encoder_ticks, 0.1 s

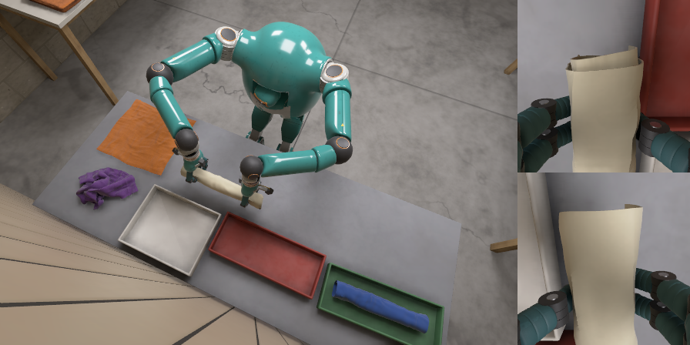R joints 114 51 -77 81 95 -88 -125, 589 -120 137, 7 0 -100, -100 0 -7, 34, tips 0 -26 145, 12 26 147, -12 26 146. L joints 109 48 -69 79 -90 93 55, 590 106 134, 7 -1 -100, 100 -2 7, 34, tips 0 26 145, 12 -26 147, -12 -26 146. Torso joints 410. Base. Camera 901 257 1116, -39 -15 -91, -40 91 2
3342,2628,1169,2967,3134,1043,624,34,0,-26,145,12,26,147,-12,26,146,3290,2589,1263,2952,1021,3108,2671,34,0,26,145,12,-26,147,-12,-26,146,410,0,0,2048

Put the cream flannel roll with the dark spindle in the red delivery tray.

3342,2628,1169,2965,3134,1043,622,19,0,-9,140,12,13,143,-12,13,143,3290,2589,1264,2951,1021,3107,2671,20,0,10,140,12,-13,144,-12,-13,143,410,3,7,2048
